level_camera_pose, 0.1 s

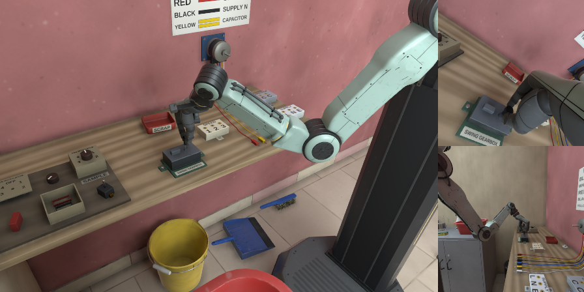R -84 560 841, 0 100 0, -46 0 89, 6, tips 19 39 148, 21 73 150, 8 54 75, -13 52 67. Base. Camera 651, 2 57 82, 100 -3 0
R479640460500600500454500589006t500500500i500500500m500500500r500500500 B500500500

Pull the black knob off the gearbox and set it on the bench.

R480638464500600500454500589000t503518494i504479492
